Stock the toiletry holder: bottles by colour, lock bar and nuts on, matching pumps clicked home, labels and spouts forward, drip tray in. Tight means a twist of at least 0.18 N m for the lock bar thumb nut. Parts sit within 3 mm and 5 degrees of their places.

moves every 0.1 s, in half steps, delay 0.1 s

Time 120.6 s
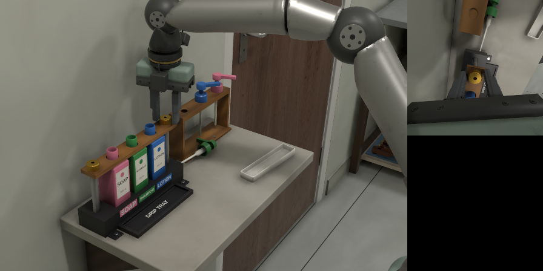C529 R482645526500600500598500480033e567584495

R500502500500486500483
R500500500500544500500
R500500500500592500500
R503500500500614500500
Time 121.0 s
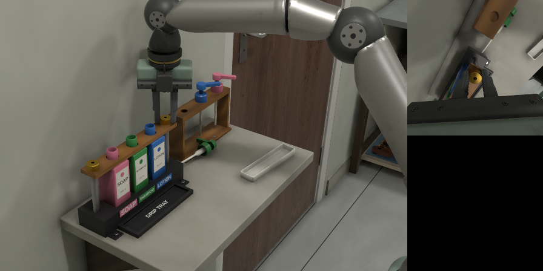C529 R482645526500600500600500495022e567585495

R501500501500618500500e496496487
R501500501500616500492
R500498503500616500500
R499498501500616500500
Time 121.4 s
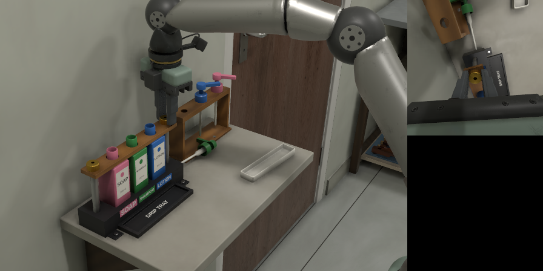C529 R482645526500600500561500420022e566583492

R499498504500616500500
R497498506500616500500
R497498506500616500500
R499498507501616501500
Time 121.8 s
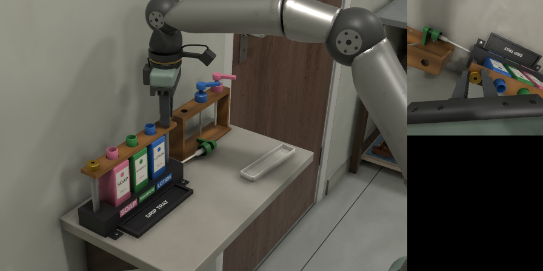C529 R482645525500600500478500403022e564583487

R497498509503616500500
R499498510503618500500
R499498510503618500500
R500498511503616500500
